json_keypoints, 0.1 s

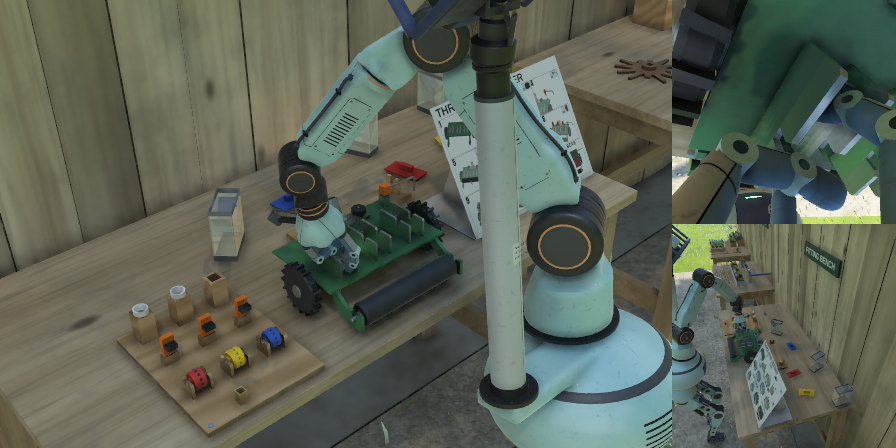R 363 174 86, 4 -28 -96, -1 -96 28, 42, tips 0 29 102, 23 15 145, -27 15 147. Base. Camera -697 1004 1054, 66 -52 -55, -64 -77 -4
{"arm": {"points": [359.1, 207.9, 200.7, 363.8, 204.0, 77.0, 363.1, 144.7, 94.2], "thumb": [0.0, 28.6, 102.2], "index": [22.7, 14.6, 145.0], "middle": [-27.0, 15.4, 147.5]}, "base": [0.0, 0.0, 0.000]}

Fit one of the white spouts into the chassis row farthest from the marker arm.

{"arm": {"points": [361.2, 207.5, 203.8, 365.8, 206.7, 79.2, 365.1, 141.7, 98.0], "thumb": [0.0, 28.3, 102.8], "index": [32.1, 16.4, 147.0], "middle": [-27.5, 15.7, 147.3]}, "base": [0.0, -0.2, 0.000]}
